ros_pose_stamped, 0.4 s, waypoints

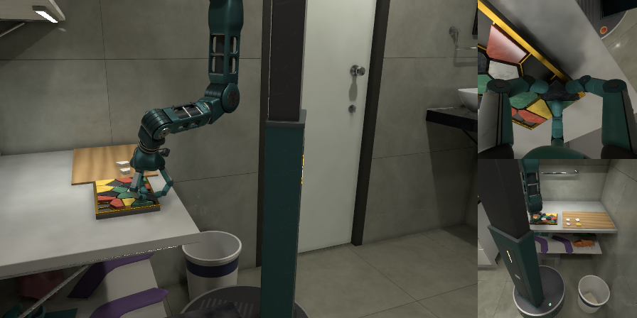R 263 199 25, 1 4 -100, -72 69 2, 31, tips 0 -25 136, 20 12 136, -20 12 137. Base. Camera -193 1190 470, 18 -94 -29, -98 -19 1
pose: {position: {x: 0.2629, y: 0.1994, z: 0.0250}, orientation: {x: -0.394, y: 0.919, z: 0.018, w: 0.015}}
gripper: {position: 0.0310}
thumb: {thumb_x: 0.0000, thumb_y: -0.0247, thumb_z: 0.1361}
index: {index_x: 0.0203, index_y: 0.0117, index_z: 0.1363}
middle: {middle_x: -0.0201, middle_y: 0.0116, middle_z: 0.1368}
base: {forward: 0.0000, left: 0.0000, turn_left: 0.000}

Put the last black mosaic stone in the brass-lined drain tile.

pose: {position: {x: 0.2629, y: 0.1994, z: 0.0229}, orientation: {x: -0.394, y: 0.919, z: 0.018, w: 0.015}}
gripper: {position: 0.0359}
thumb: {thumb_x: 0.0000, thumb_y: -0.0280, thumb_z: 0.1364}
index: {index_x: 0.0224, index_y: 0.0128, index_z: 0.1364}
middle: {middle_x: -0.0229, middle_y: 0.0125, middle_z: 0.1374}
